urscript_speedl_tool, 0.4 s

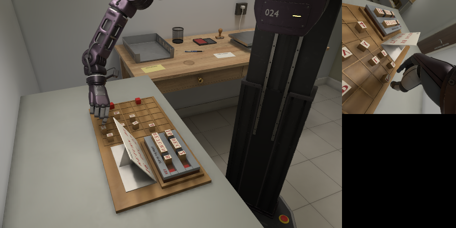R -235 515 732, -18 98 -10, 45 0 -89, 16, tips 13 19 104, 13 59 106, 5 36 62, -8 34 56, -18 33 50. Base. Camera 591, 0 56 83, 100 0 0

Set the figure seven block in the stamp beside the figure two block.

speedl(in_tool([0.014, 0.001, 0.057, 0.03, -0.01, 0.02]), a=5)
rq_move(203)
set_thumb([0.000, 0.000, 0.000])
set_index([0.000, 0.000, 0.000])
set_middle([0.000, 0.000, 0.000])
set_ring([0.000, 0.000, 0.000])
set_little([0.000, 0.000, 0.000])
set_base([0.000, 0.000, 0.000])
